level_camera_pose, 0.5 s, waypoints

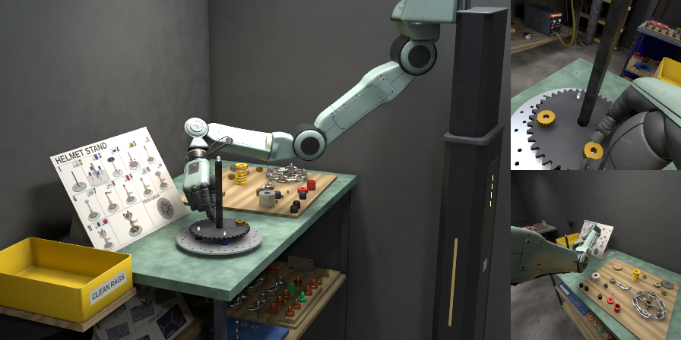R -120 698 2006, 33 94 -12, -25 -3 -97, 7, tips 18 38 148, 21 76 149, 8 52 80, -13 49 72. Camera 763, 0 27 96, 100 0 0
R470674752533594488475497403007t500500500i500500500m500500500r500500500

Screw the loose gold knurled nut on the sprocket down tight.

R470674752519594472424497436000t503523492i503479493m500501496r500502496
